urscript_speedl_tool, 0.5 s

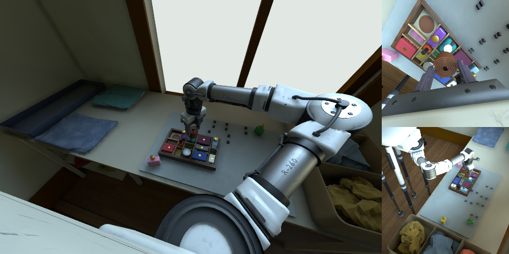R 11 471 414, 0 100 -1, 75 1 67, 56. Base. Camera 621, 0 74 68, 100 0 0

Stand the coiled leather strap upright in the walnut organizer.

speedl(in_tool([0.189, -0.071, 0.025, 0.00, 0.00, 0.00]), a=5)
rq_move(147)
set_base([0.000, 0.000, 0.000])
